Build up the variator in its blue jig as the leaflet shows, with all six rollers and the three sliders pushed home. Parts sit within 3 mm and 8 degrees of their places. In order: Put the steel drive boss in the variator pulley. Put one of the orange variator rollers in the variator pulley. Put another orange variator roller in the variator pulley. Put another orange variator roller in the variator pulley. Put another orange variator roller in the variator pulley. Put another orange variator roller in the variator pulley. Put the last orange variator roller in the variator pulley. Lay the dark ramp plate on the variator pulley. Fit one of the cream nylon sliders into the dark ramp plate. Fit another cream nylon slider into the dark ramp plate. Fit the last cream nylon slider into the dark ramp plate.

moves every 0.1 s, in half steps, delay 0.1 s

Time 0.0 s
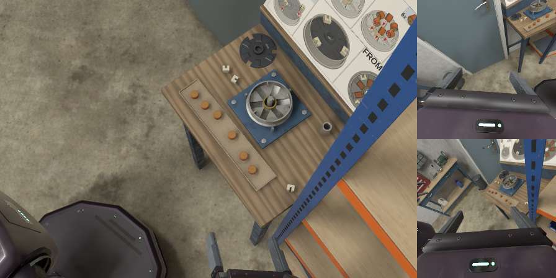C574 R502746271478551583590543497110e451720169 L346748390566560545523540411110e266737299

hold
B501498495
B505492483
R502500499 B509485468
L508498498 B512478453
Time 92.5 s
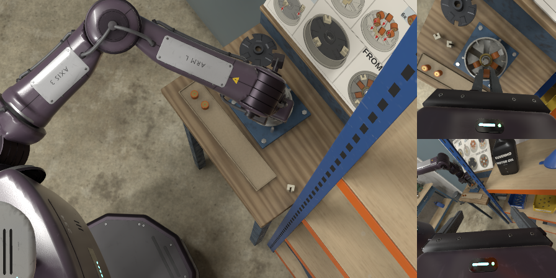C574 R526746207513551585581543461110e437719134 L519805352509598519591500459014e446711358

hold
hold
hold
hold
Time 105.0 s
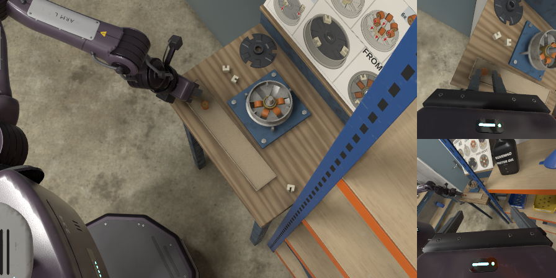C574 R526746207514551585581543461110e437720134 L475815368540590519579477443025e384724383

L498492501524484510500
L498492501522488511500
L498494501518490508500
L496496502512492505500
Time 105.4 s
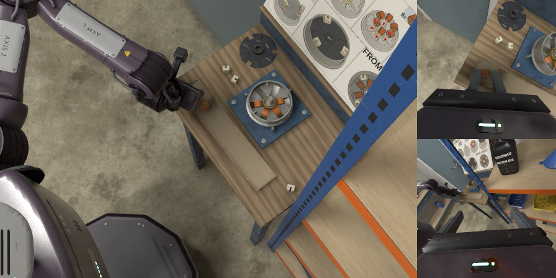C574 R526746207514551585581543461110e437720134 L475813368529587539585494448025e401720382

L496496502508496502500
L497496499505498502500
hold
L498500501
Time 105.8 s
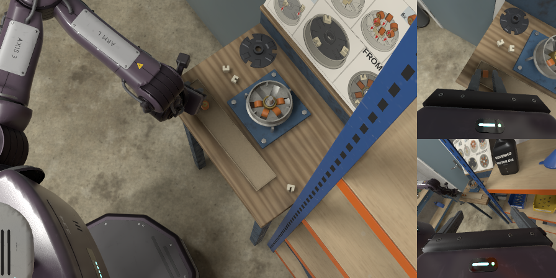C574 R526746207514551585581543461110e437720134 L475812368526585546587500451025e409720381

hold
hold
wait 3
L496500500
hold
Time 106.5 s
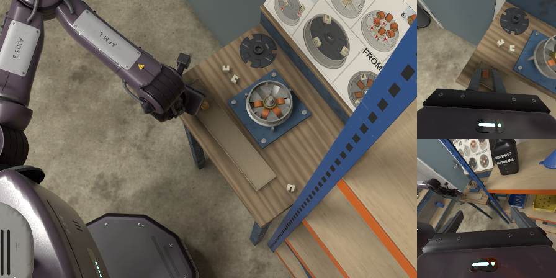C574 R526746207514551585581543461110e437720134 L475812368525585546588500452025e409720381

hold
hold
L498512501e508498498
L496524502498498501500
L496522502
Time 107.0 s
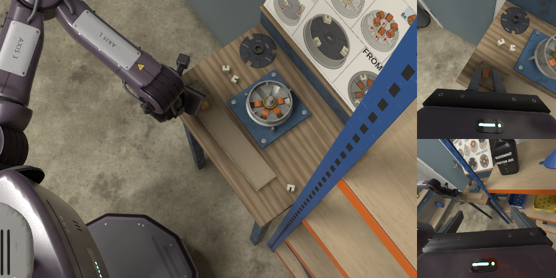C574 R526746207513551585581543461110e437720134 L475814368525585546588500452025e410720381

L497518499
L497514499
L497512499500500500481
L498508501
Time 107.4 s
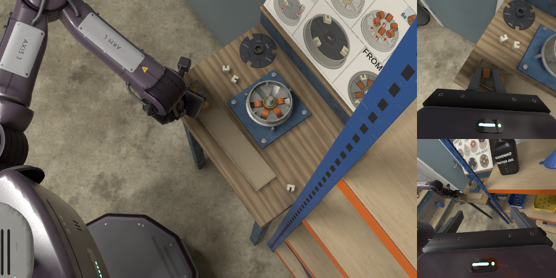C574 R526746207513551585581543461110e437719134 L475818368524586546588500452025e411721381

L498504501
hold
hold
hold
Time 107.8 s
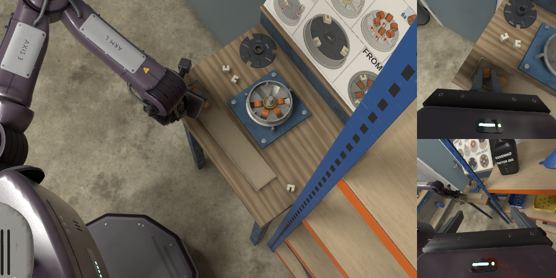C574 R526746207513551585581543461110e437719134 L475819368524586546588500452015e412722381

hold
hold
L503472501
L513448500497500499500
L542448498492498502500
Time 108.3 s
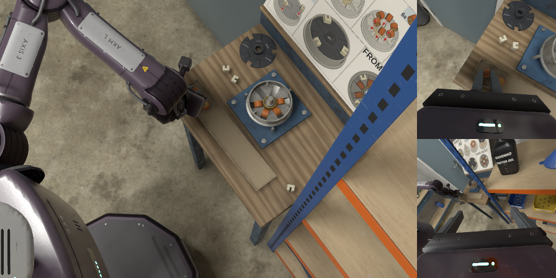C574 R526746207513551585581543461110e437719134 L476815368525586545588500452014e411721381

L572458497489496506500
L588466495488494507500
L591472496488494507500e571482468
L590474494487496505500e571466459
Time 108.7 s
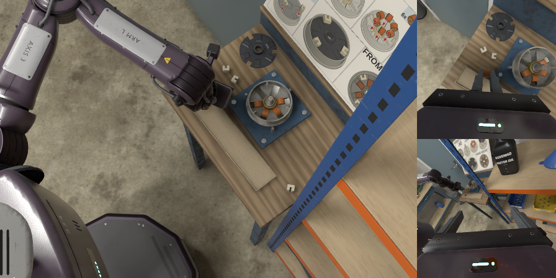C574 R526746207514551585581543461110e437719134 L492807367519590539590500455014e419717377

L590472494487496505500e569474455
L587472496487496505500e568492454
L585476497485496506500e570500448
L576486497487496505500e567498443
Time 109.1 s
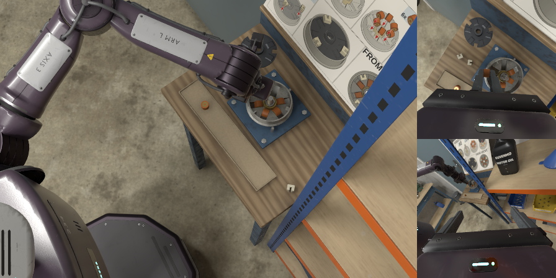C574 R526746207514551585581543461110e437720134 L513801366513595529591500458014e435712368

L563496498490496503500e558498443
L537508500
L514518501
L501514502
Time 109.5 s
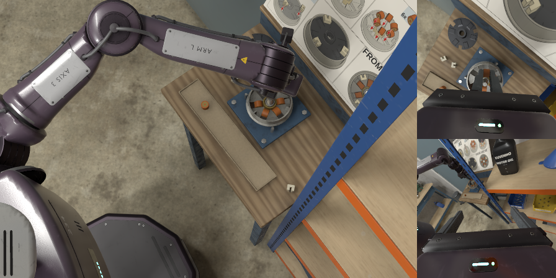C574 R526746207513551585581543461110e437720134 L525802366510597524592500460014e447712357

L495504503
hold
hold
hold
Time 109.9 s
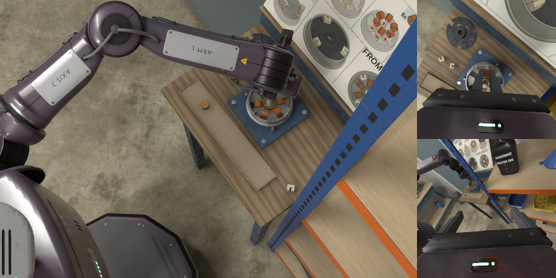C574 R526746207514551585581543461110e437720134 L525803366511596524592500460014e447714357

L496510500
L494520501500498500500
L495524503
L498524501
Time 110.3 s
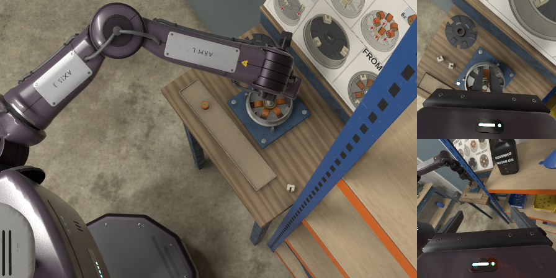C574 R526746207513551585581543461110e437720134 L525806366510596524592500461014e448715357

L497524499
L497520499
L497514499
hold
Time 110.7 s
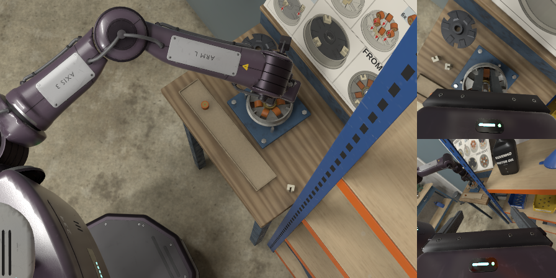C574 R526746207513551585581543461110e437720134 L525811366510597524592500461014e448718357

hold
hold
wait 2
L496496502
hold
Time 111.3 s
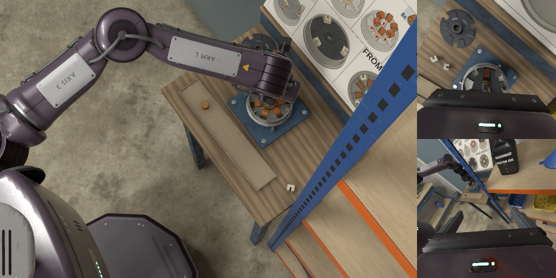C574 R526746207513551585581543461110e437720134 L525812366510596524592500461014e449718357

hold
L497498499
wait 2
L498498501500500500510
L498498501500500500504
hold
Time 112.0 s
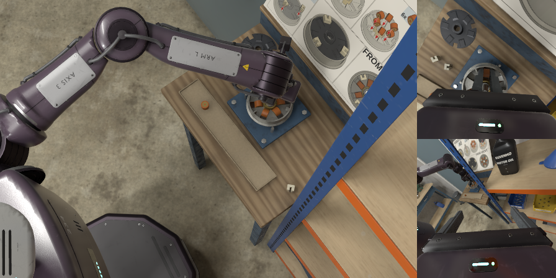C574 R526746207513551585581543461110e437720134 L525811366510596524592500461014e449718357

L496500500
hold
hold
hold
